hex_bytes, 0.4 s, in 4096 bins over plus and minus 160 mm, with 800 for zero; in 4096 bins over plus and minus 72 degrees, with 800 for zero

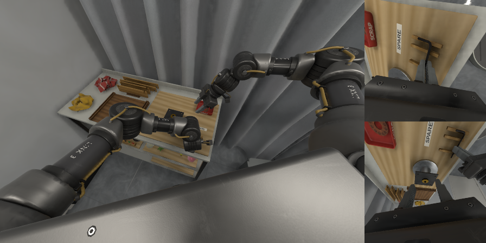R 83 504 436, -49 87 7, 6 12 -99, 50. L 63 674 314, 9 89 45, -28 46 -84, 4. Head -13 56. Camera 715, 0 83 56, 100 0 0

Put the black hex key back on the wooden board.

8008008008008008008B07FA8128227FF8047FDD37800800
